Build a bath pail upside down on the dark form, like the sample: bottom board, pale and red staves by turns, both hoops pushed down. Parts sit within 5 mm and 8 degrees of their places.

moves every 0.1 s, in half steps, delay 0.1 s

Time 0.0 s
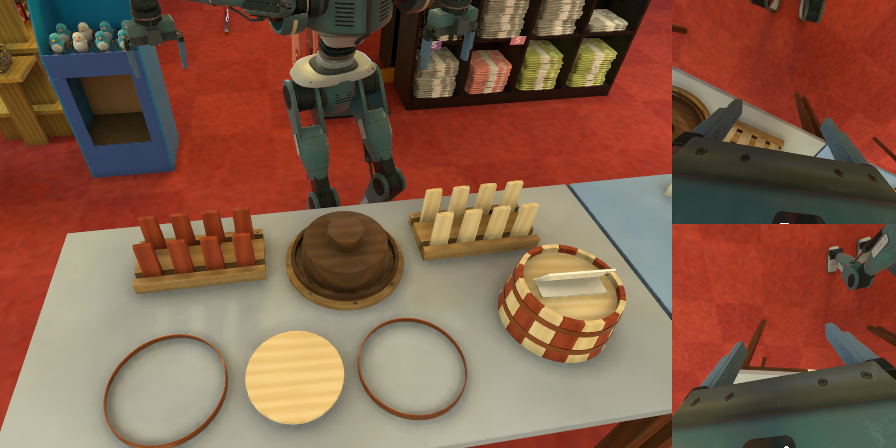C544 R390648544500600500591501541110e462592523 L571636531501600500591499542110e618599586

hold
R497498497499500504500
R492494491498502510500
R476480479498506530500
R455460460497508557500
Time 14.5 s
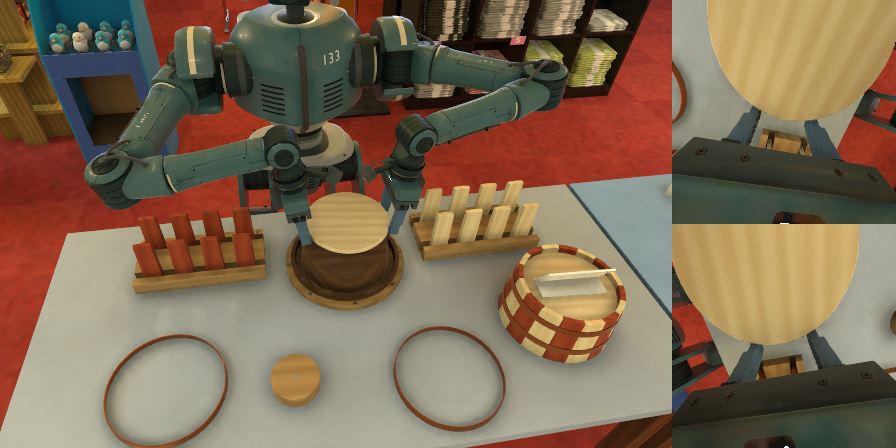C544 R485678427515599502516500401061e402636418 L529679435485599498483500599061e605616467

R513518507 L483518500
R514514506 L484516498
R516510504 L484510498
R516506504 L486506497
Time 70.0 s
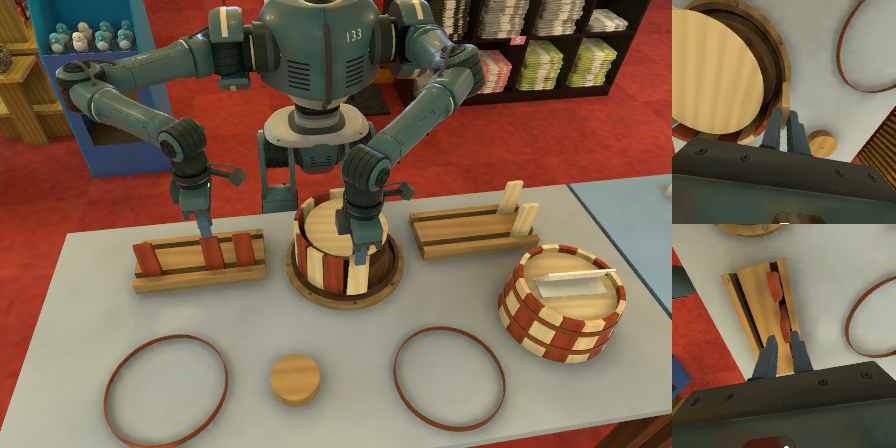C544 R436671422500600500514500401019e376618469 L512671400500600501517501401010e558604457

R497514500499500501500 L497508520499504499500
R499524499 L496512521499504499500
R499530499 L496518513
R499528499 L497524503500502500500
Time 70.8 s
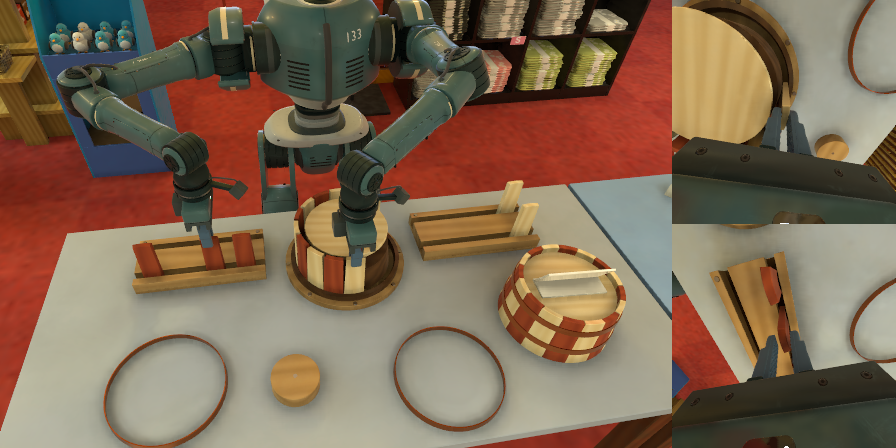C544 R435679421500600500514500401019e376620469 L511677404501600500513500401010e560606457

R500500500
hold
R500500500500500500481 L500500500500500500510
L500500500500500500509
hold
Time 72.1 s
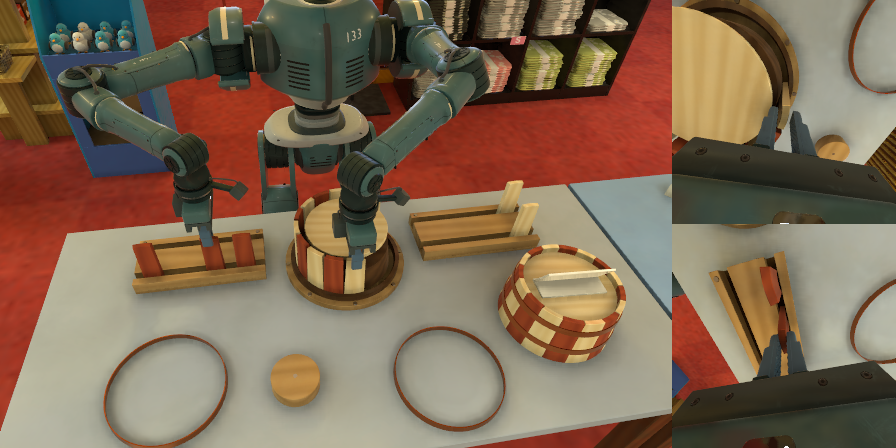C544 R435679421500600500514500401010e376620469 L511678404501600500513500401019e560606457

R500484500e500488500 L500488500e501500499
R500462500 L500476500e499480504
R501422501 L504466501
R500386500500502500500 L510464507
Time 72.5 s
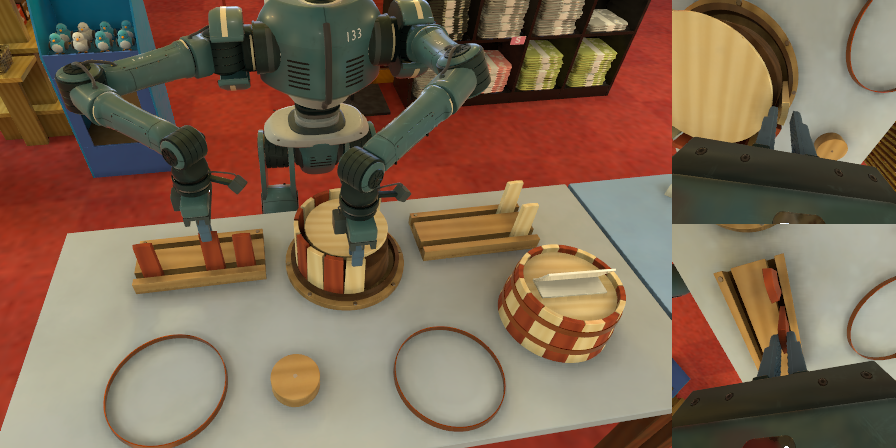C544 R435670421500600499514499401010e376617469 L511673404501600500513500401019e560602458

R504370499500514500500 L532476521
R514378497503532500500e519456485 L562492537
R541412493503560500500e533458471 L591500553
R569454488501586501500e550464457 L610500566
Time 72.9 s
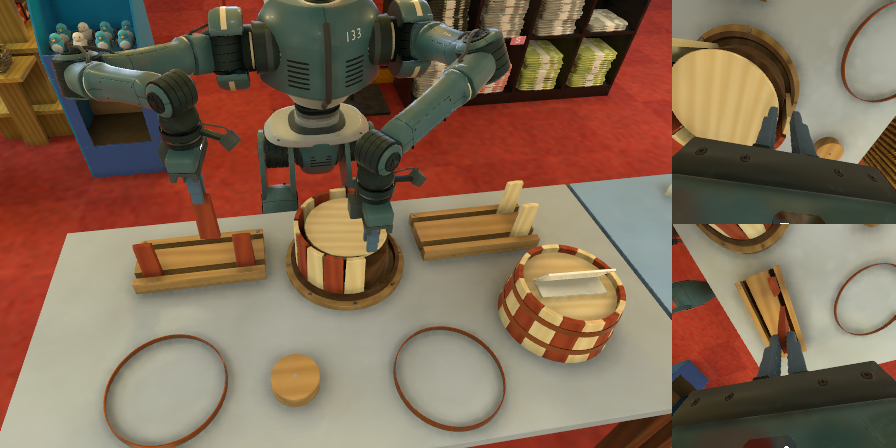C544 R439645421500600500488500401010e381608465 L523670412501600500513499401019e575597463

R599484481501602501500e570470443 L618500572
R620496477500608500500e587472437 L620500573
R632500477500608500500e602470439 L620500573
R635500477500610500500 L621500575
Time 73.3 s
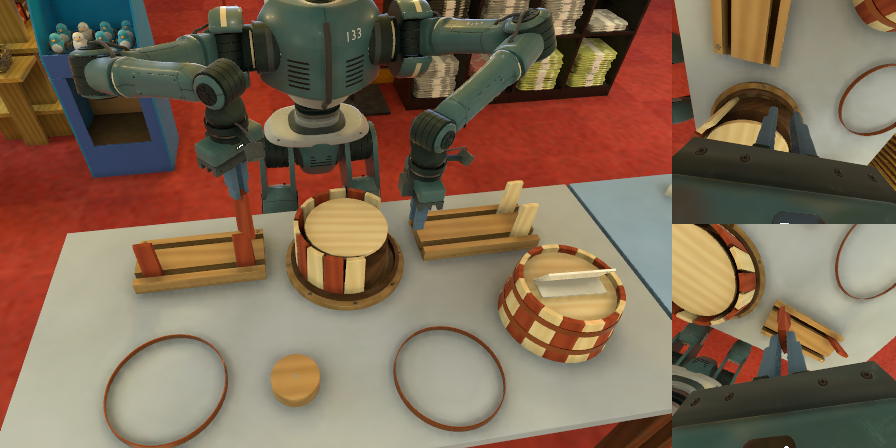C544 R464643416499600501422500438010e399601452 L549670428500600499513499401019e600594479

R636500476500610500500 L621500575
R635502477500610500500 L621500575
R635502477499612501500 L621500575
R633500476499610501500 L621502575e568556624
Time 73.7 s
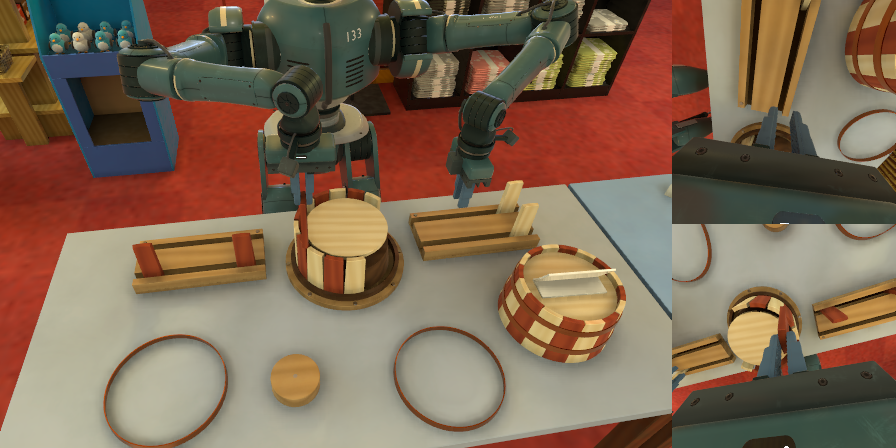C544 R493643411499600501401499515010e426597444 L574670444500600499513499401019e619599502

R630500476499606499500 L622502576e554564626
R623500477499600499500 L621504575501498499500
R596502481497580500500 L608504567
R565508486500556500500 L593506557
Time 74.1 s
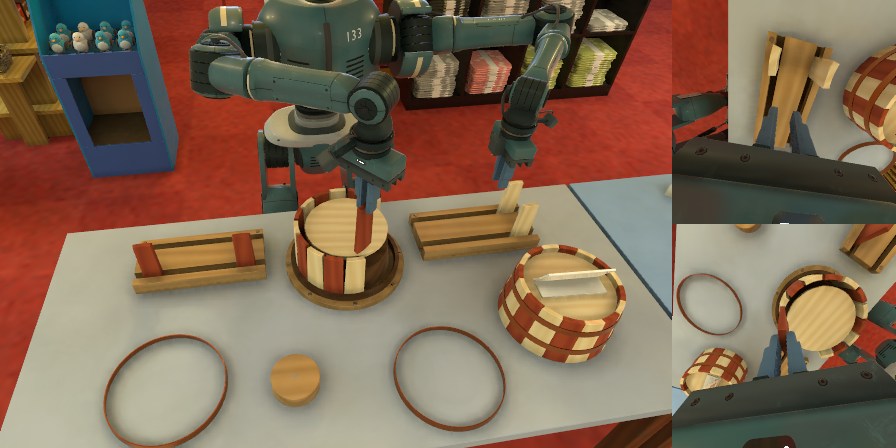C544 R519643407499600500435499576010e454597445 L599671460499600499514499401019e628614529

R531534492500530500500 L562506537
R510566496499512499500 L532504519
R500596497 L514502506
R497608497500500500500
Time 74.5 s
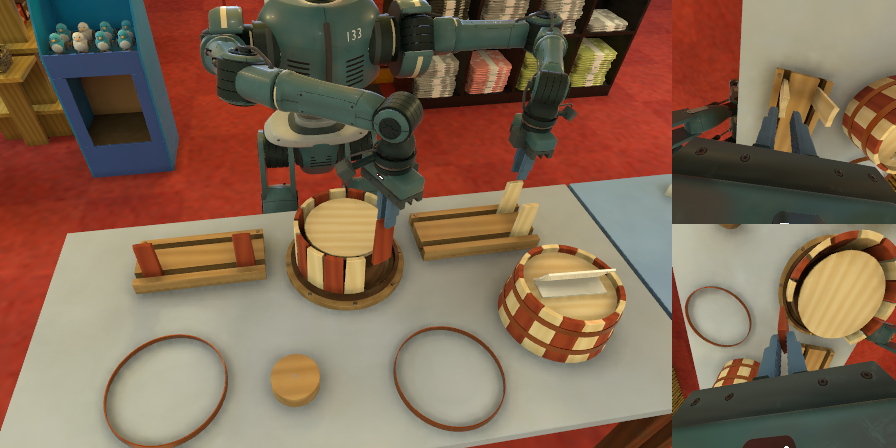C544 R523656406500600500447500585010e458603444 L608672465500600500514500401019e628619537

R500588500
R500552500
R499522501
hold
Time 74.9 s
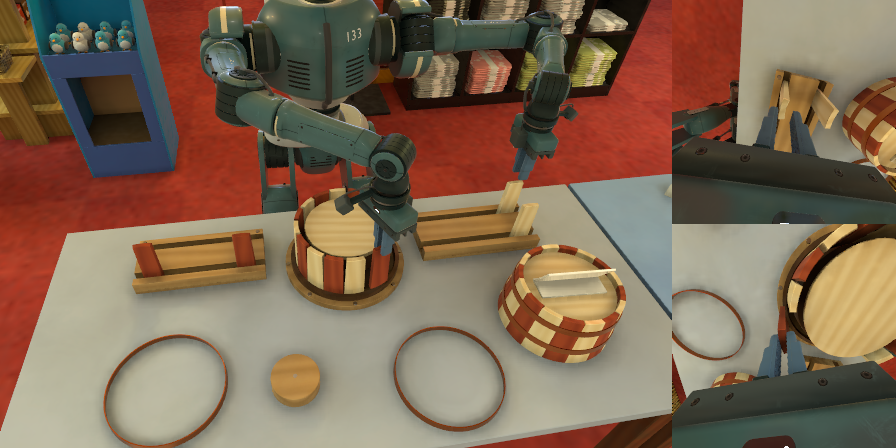C544 R523669406500600500446500584010e457609443 L608672465500600500514500401019e628619537

R500500500
hold
R500500500
R496504504500502500500
R491510511 L497504500
R489514514500502500500 L496514501
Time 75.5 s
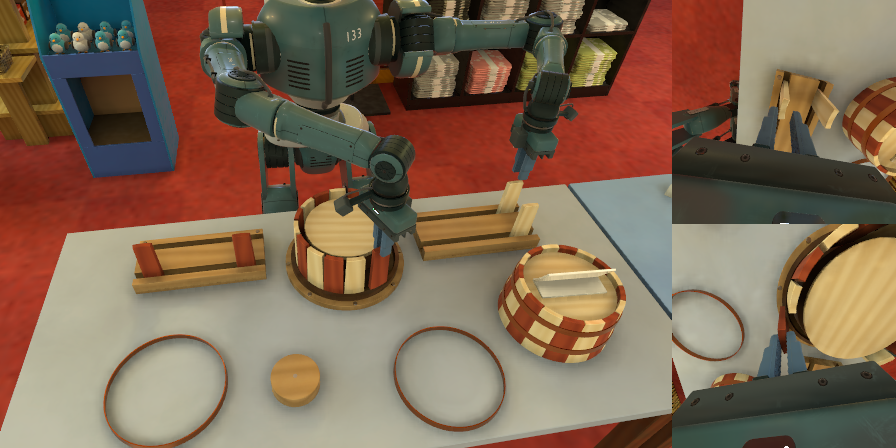C544 R523670406500600500447500585010e456609442 L608672465500600500514500401019e628619537

R487516515500504500500 L496524501
R490522510 L497530500
R496526501 L500528500
R499522499503502500500 L501522499
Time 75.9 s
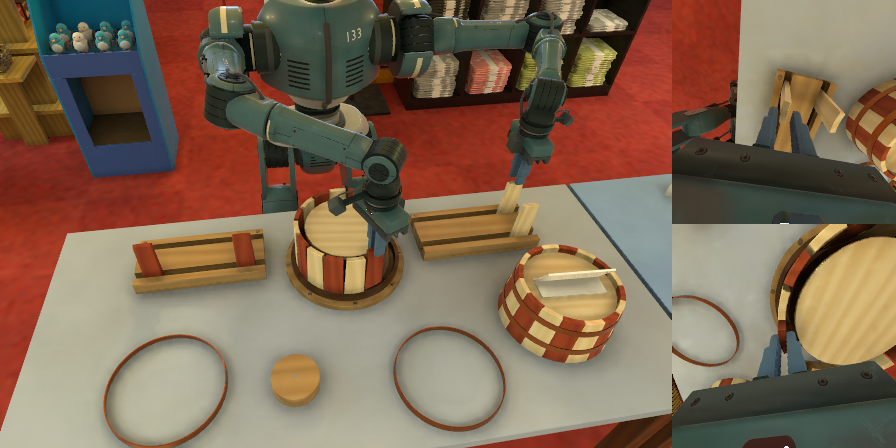C544 R520674409500600500449500586010e453611441 L607677465500600500514500401019e628619536

R499516499500502500500 L501512499
L500506500
R500502500
hold
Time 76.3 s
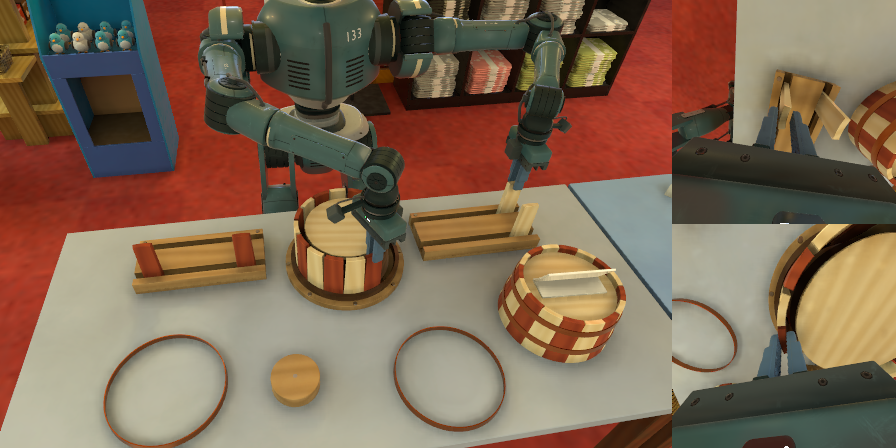C544 R520677408500600500450500586010e453612441 L607680465500600500514500401019e628619536

R500500500500500500510 L500500500500500500481
R500500500500500500509
hold
hold
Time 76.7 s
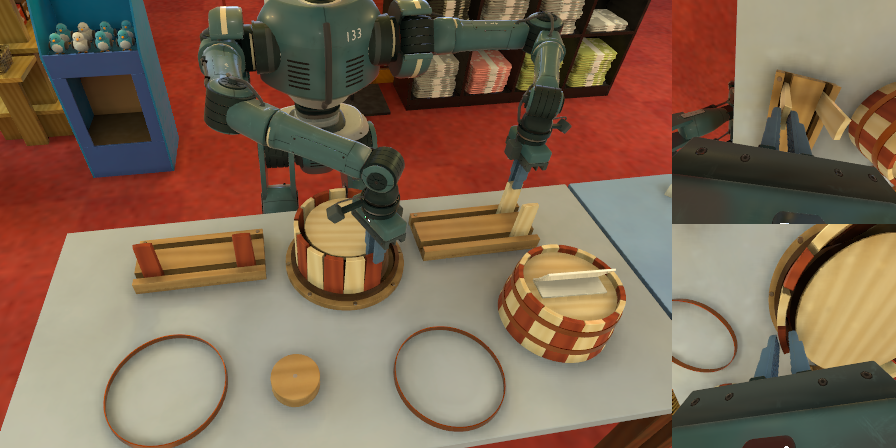C544 R520677408500600500450500586019e453612441 L607680465500600500514500401010e628619536

hold
hold
R500490500 L500484500
R500478500 L500468500
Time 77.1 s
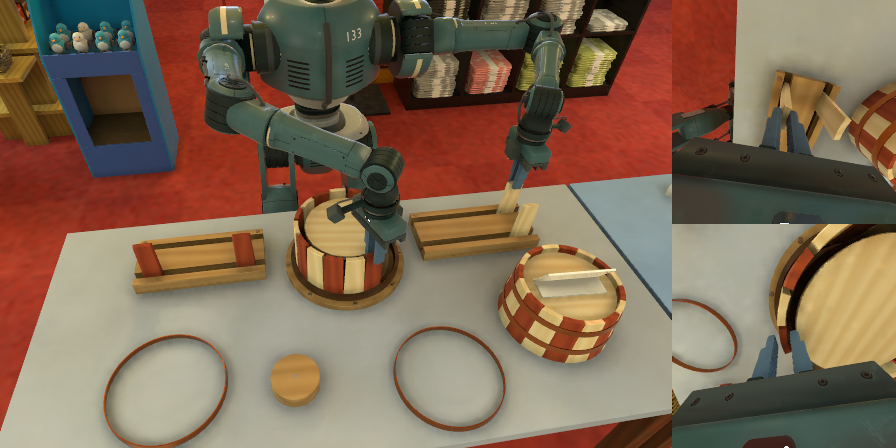C544 R520677408500600500450500586019e453612441 L607680465500600500514500401010e628619536

R497468500 L500456500
R487468501500502500500 L497452500500502500500
R459478504500504500500 L486466491500512500500
R426494505501508499500 L469486480500528500500
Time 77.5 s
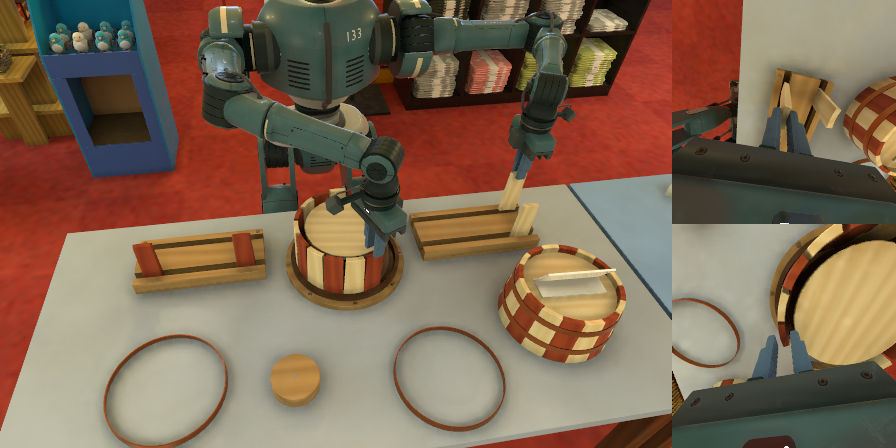C544 R518671409500600500450500587019e448608441 L607670465500600500512500401010e628618536

R392500505501510499500 L440496456500552500500
R370500507500512500500 L411500438500576500500
R358500510501514501500e365482520 L395500427500592500500
R356502510501514501500 L386500421499600501500
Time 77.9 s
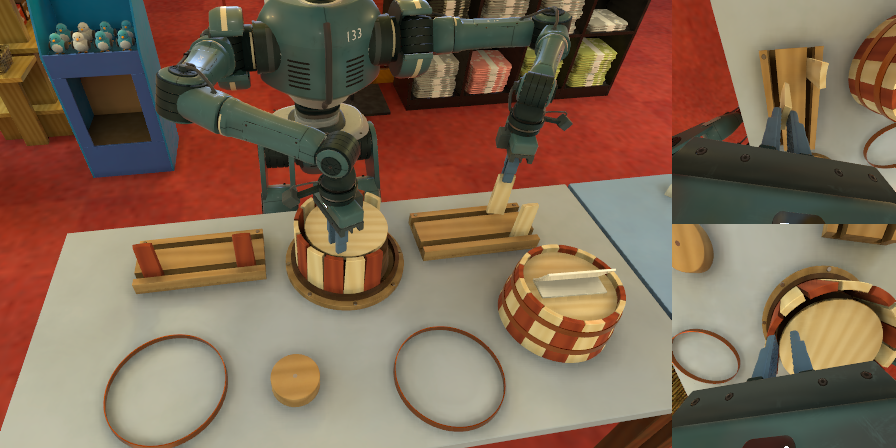C544 R494670410500600499458501591019e422605442 L592669455500600500467500405010e626609517

R357502511501514501500 L383500418499602501500e450456372
R356502510501514501500 L383500418499602501500e437464376
R356500510500514500500 L385500420499602501500e427476383
R356500510500512500500 L383500421497602500500
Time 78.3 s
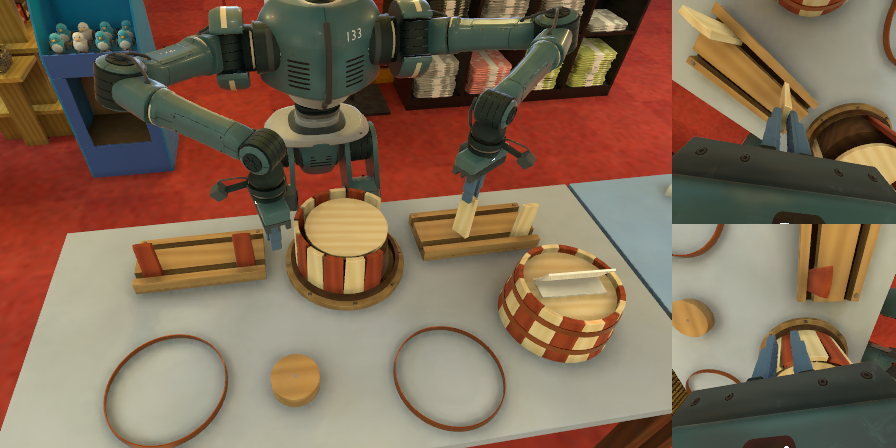C544 R463671413500600500467500595019e395605454 L567669437500600501411500455010e612601490

R357500511501512501500 L383498421497602500500
R357502511501514501500 L386498421499600501500
R356502510501514501500e426520579 L397500427499592501500
R361502510501514501500e437516579 L416502440499578501500
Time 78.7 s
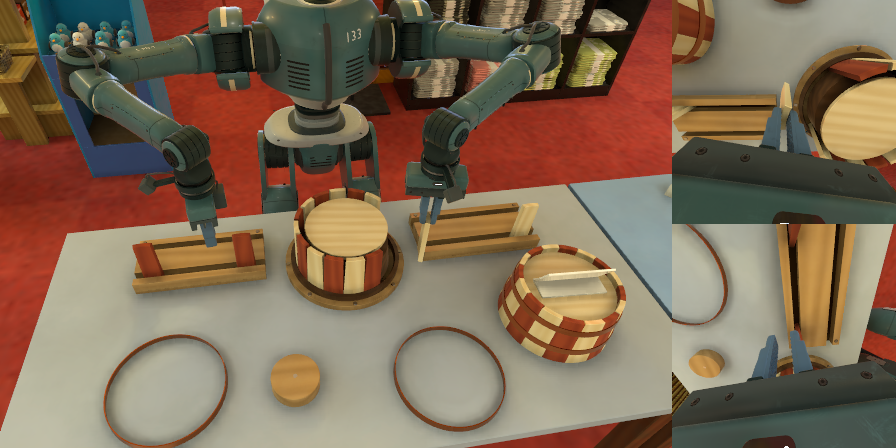C544 R431671415501600500477500597019e376610471 L542669421500600501404500528010e592603470

R374502509500512500500 L447502460499550501500
R394504509500510500500 L473502479499526501500
R431502504 L492502491
R465500501500504503500
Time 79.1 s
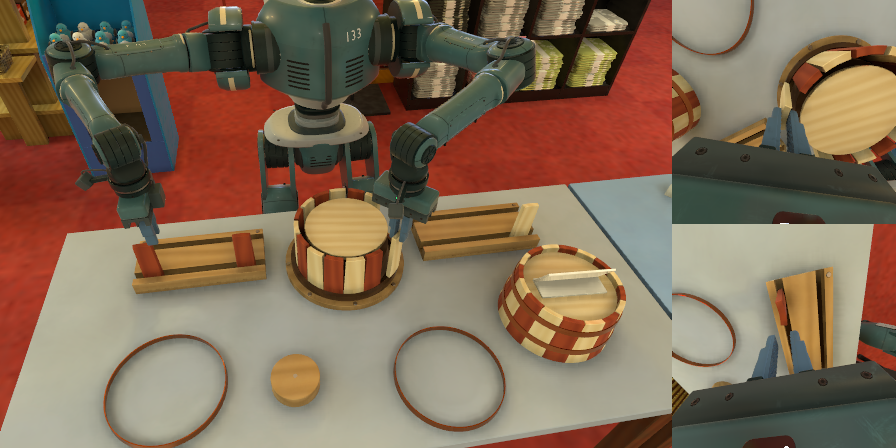C544 R406671417501600500485500599019e368614483 L531670413500600500419500558010e584605465

R487500501
hold
hold
R501500499
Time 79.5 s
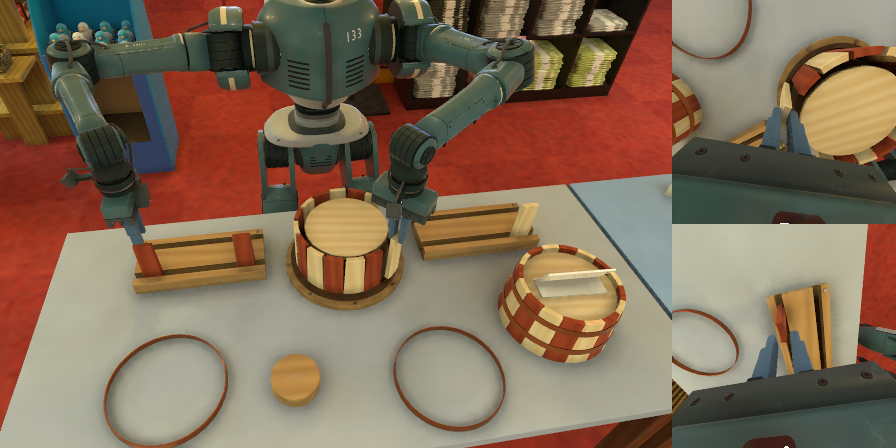C544 R403671417500600500486500599019e367614484 L532670413499600500418500558010e585605465

hold
hold
R500502500 L494504503499502499500
R500506497 L489508506
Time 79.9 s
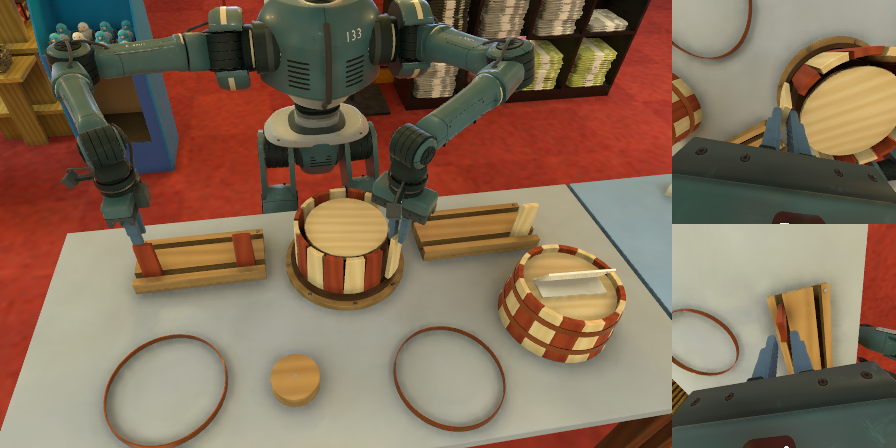C544 R403671417500600500486500599019e367614484 L531670413500600500419500558010e584605465

R500514497 L486514508501504499500
R500522497 L484518510501504499500
R499526499 L489522506
R499526499 L494526500500502500500
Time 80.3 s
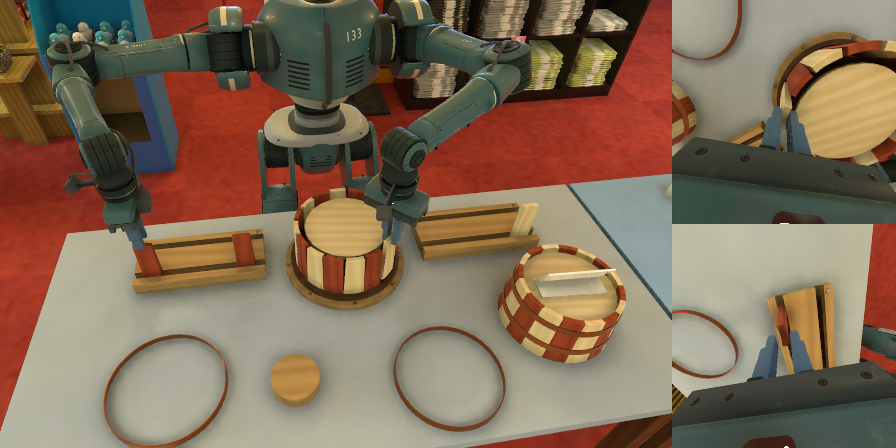C544 R403675417500600500486500599019e368614483 L528673415501600500420501560010e583605464

R500520500 L500524497500502500500
R500512500 L500516497500502500500
R500506500 L499508499
hold
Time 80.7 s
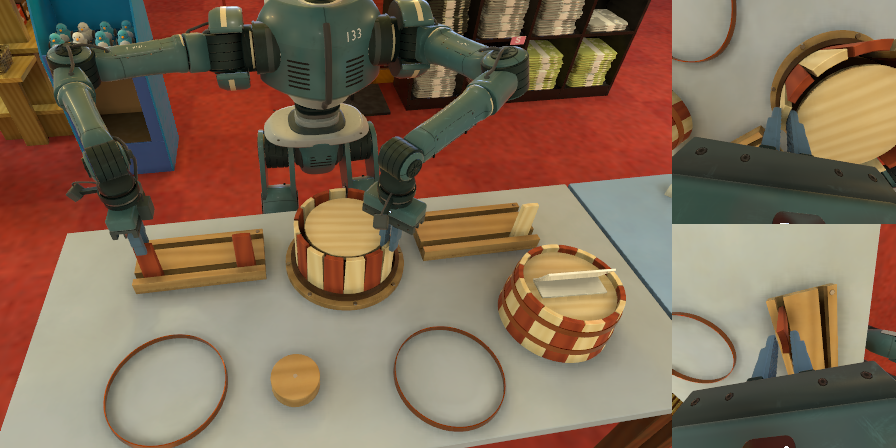C544 R403679416500600500486500599019e368615483 L528678415501600500421500561010e582608463

L500500500
R501498501500500500481 L500500500500500500510
L501500499500500500509
R500500500
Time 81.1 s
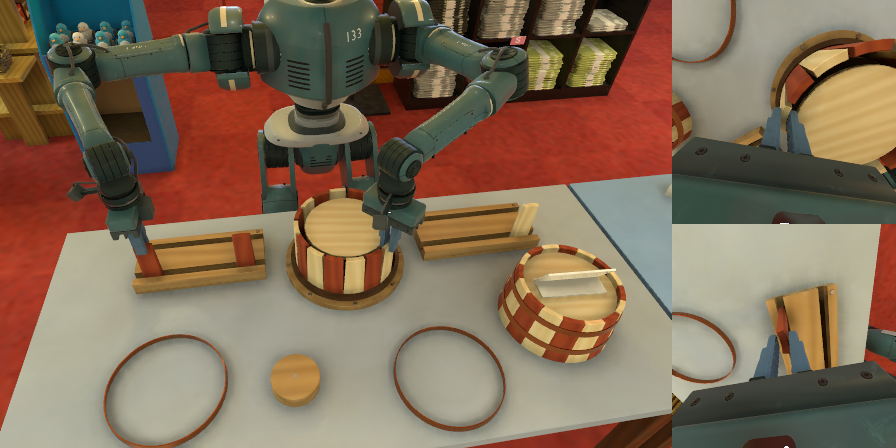C544 R403679417500600500486500599011e368615483 L528678414501600500421501561015e582608463

hold
hold
hold
R500498500 L500498500
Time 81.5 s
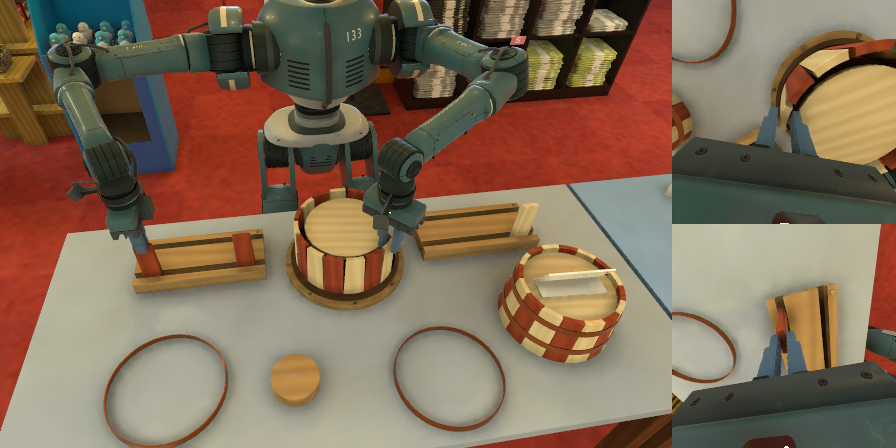C544 R403679416500600500486500599010e368615483 L528678414501600500421501561019e582608463

R500486500 L500486500
R500464500 L501474501
R503422500500496500500 L503466503500502500500
R511386500500490500500e504470499 L511464506500504500500
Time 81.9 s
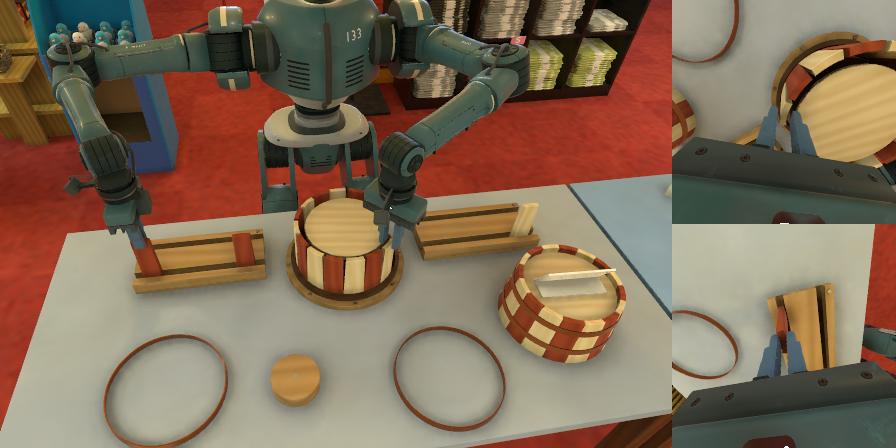C544 R403673417500600500486500599010e367615483 L528674414501600500421501561019e583607463

R535370502500470500500e514458483 L539476514500510500500
R564376505500444500500 L570492526500518500500
R593414506500418500500 L604498538500528500500e583494556
R613456507500402500500 L625500545500534500500e596498574
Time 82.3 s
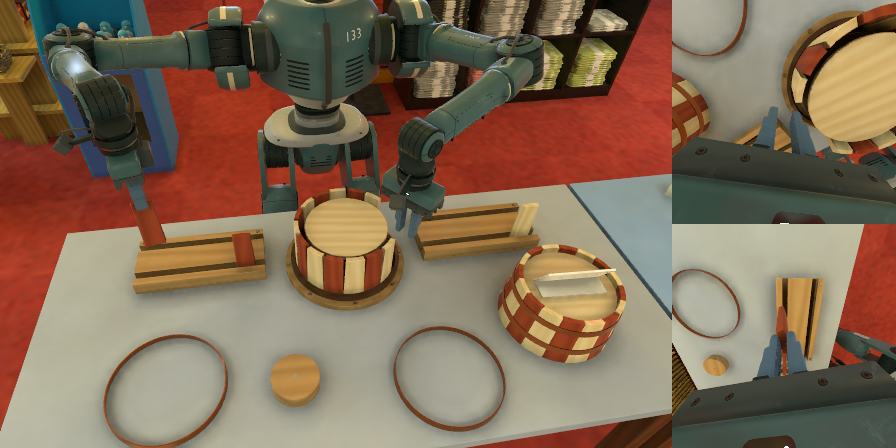C544 R413646417500600500457500590010e370607480 L539670419501600500428501569019e590604468

R622484507500394500500 L635500549500536500500e597508587
R622496507499392499500 L638500552500538500500e587514591
R620500508499392499500 L638500552501538499500e578514600
R622500507499392499500 L637500551501536499500
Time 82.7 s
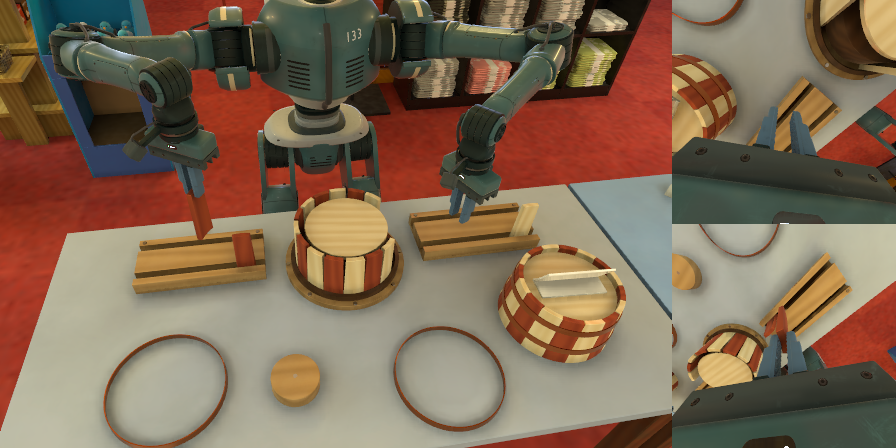C544 R442643419500600500402500522010e383599465 L572670431500600499452501588019e615606492

R623500508499392499500 L637502551501536499500
R623500508499392499500 L634504551500538500500
R623500508499390499500e588490447 L621504546500534500500
R623500508500390500500e594490453 L603504539501528499500
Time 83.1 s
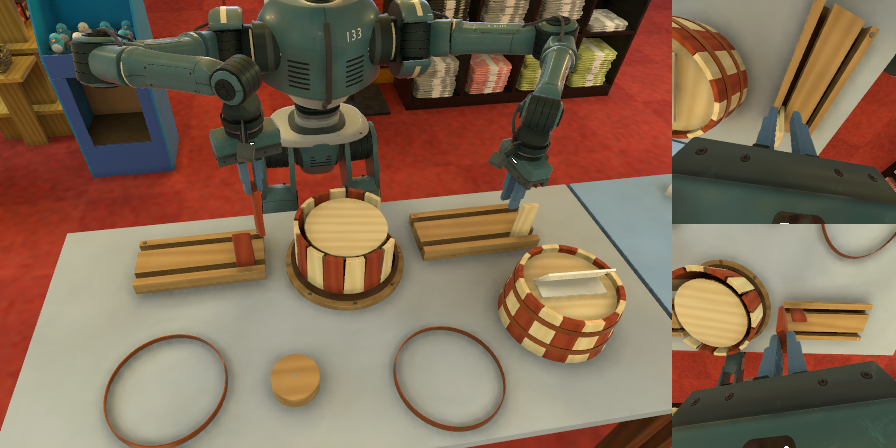C544 R469643421500600500418500443010e401597453 L601670441500600499477501597019e625612512

R622500507500390500500e601496457 L568506526501520499500
R622500507499390499500e602502464 L535504513500510500500
R622500507499392499500 L513502504
R622500507499392499500
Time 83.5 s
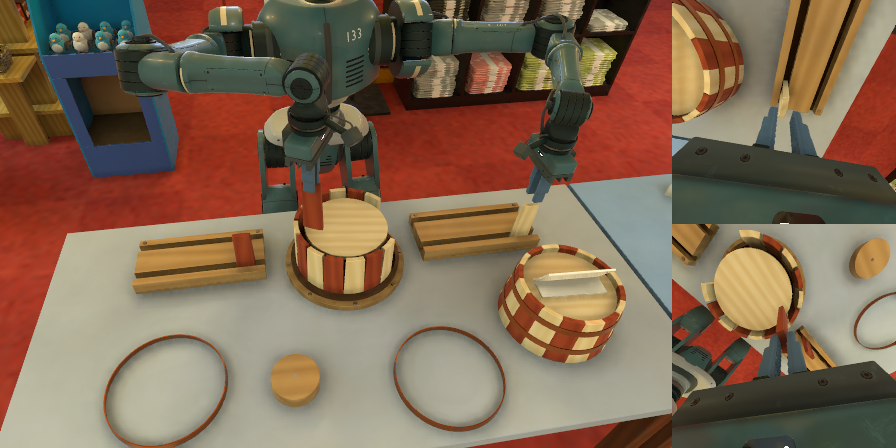C544 R496643422500600500486500401010e424597444 L610671445500600500486500599019e627614518

R622500507499390499500
R619500507499390499500
R617500508499390499500
R610500507499394499500
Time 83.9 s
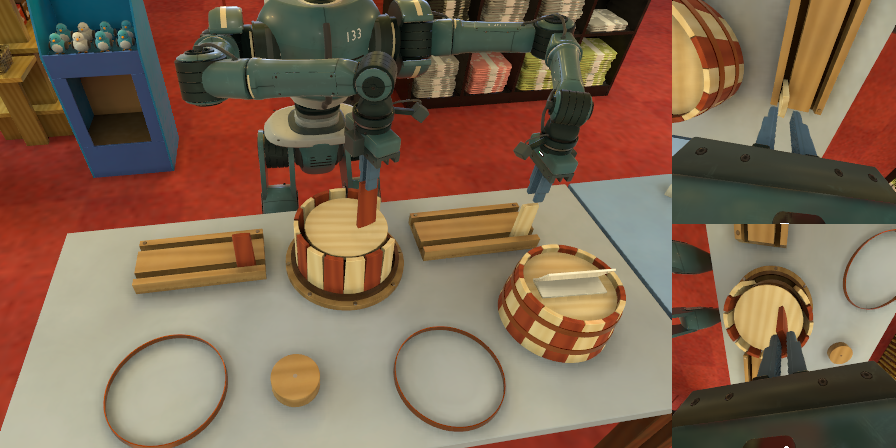C544 R522643424500600500563500422010e450600443 L610671445500600500486500599019e627614518

R588500504499402499500
R559506501499414499500
R528534497499442499500
R510566499499470499500
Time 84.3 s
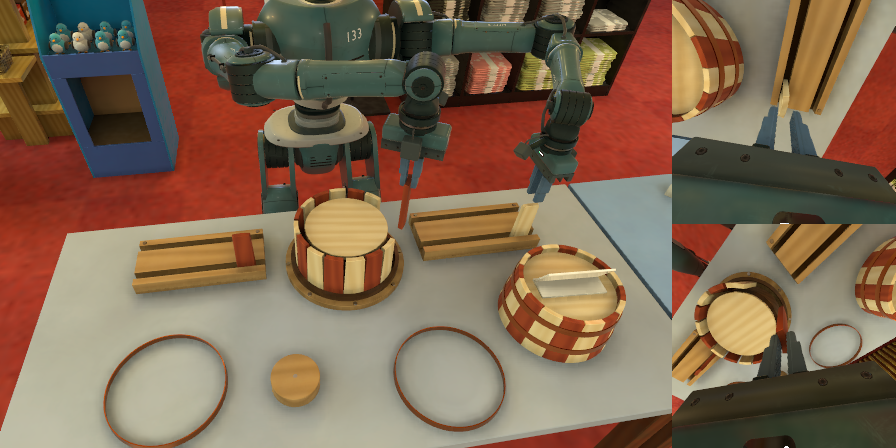C544 R536646425500600500596500473010e465603446 L610671445500600500486500599019e627614518

R501594499500488500500
R499606499
R499586499
R499554499
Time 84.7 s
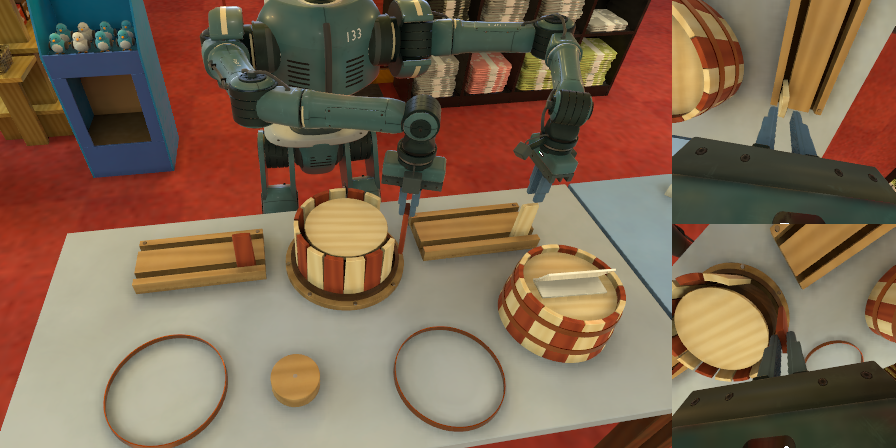C544 R537666425500600500598500478010e463613444 L610671445500600500486500599019e627614518

R500524500
hold
hold
R493502501497500500500 L500502500
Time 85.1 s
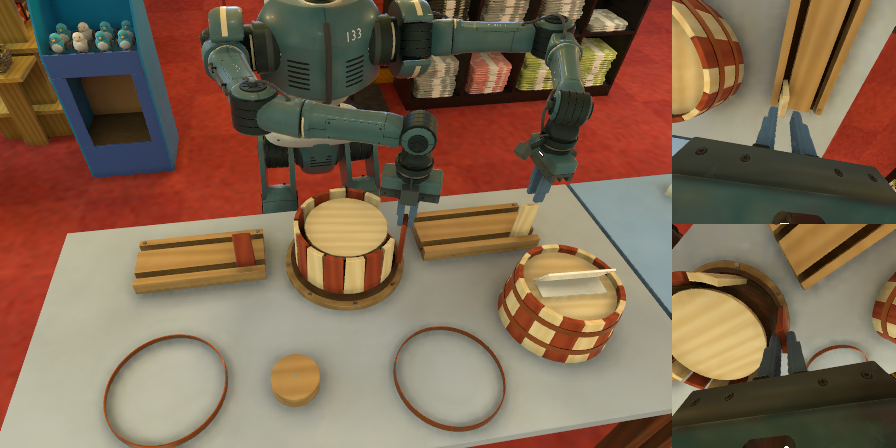C544 R537669425500600500598500478010e463615444 L610671445500600500486500599019e627614518

R484508501497502500500 L500504500501502499500
R479512501499504501500 L500514500
R479514501 L500526500
R489520500499502501500 L500532500
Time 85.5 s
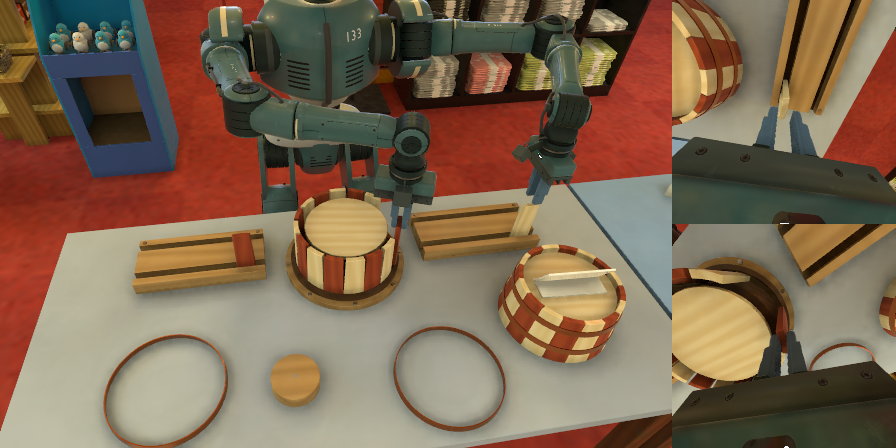C544 R533672425500600498597500476010e459615442 L610674445501600500487500599019e626614518

R494526497499502501500 L500532500
R499524499500502500500 L500524500
R500516497500502500500 L501514501
R501508499
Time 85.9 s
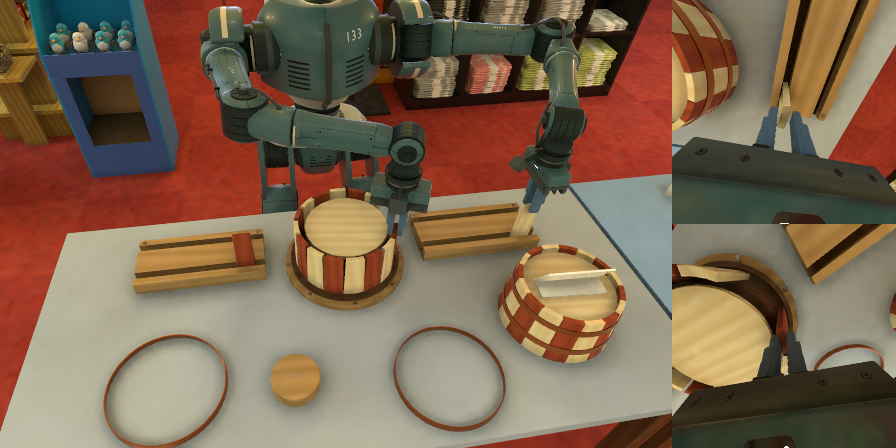C544 R532676424499600498597500475010e459618442 L610679445501600500487500599019e627615517

L500502500
R500500500
R500500500500500500510 L500500500500500500481
R500500500500500500509
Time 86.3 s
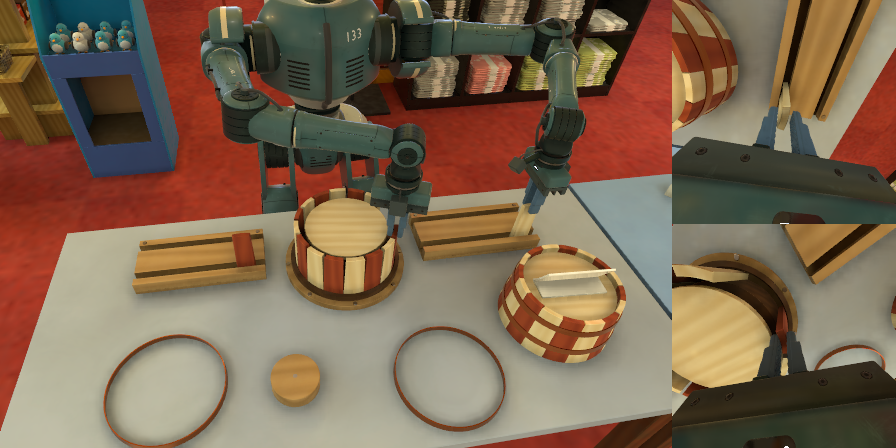C544 R532677424499600498597500475012e459618442 L610680445501600500487500599016e627615517

hold
hold
hold
hold
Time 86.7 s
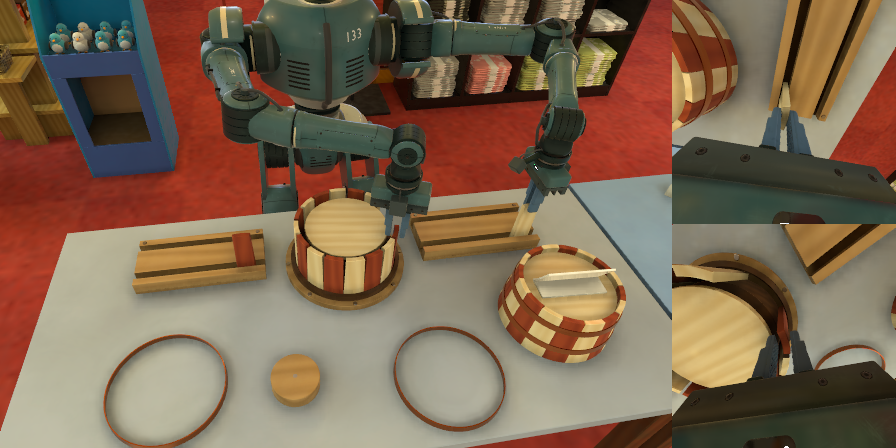C544 R532677424499600498597500475019e459618442 L610680445501600500487500599010e627615517

R500488500 L500482500
R499478501 L499460499
R494468500500502500500 L494430500500502500500e497478497
R487468498500506500500 L484410498500508500500
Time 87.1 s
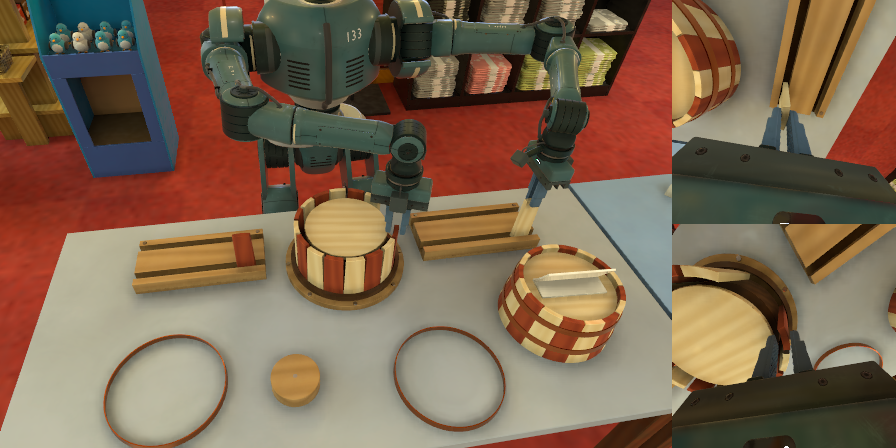C544 R532673424499600498597500474019e458616442 L610671445500600500487500599010e626613518

R463480500500516500500 L458424494500526500500
R434492501501528499500e432488485 L424452491501546499500
R400498498501542499500e398488485 L388476483501566499500
R377500498503552500500e377490492 L363494480501580501500
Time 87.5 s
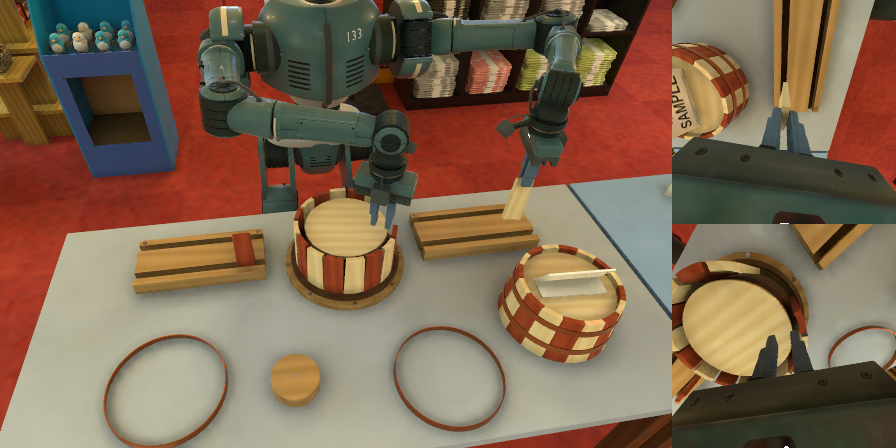C544 R518670424499600498589500455019e444613440 L595659443501600500520499598010e624608511

R367502499503554500500 L352502480501588501500
R366502500501556501500 L349502480500590503500
R366500500500556500500 L347502479500590503500e443478405
R367500499501556499500 L353508479499588501500e432480405
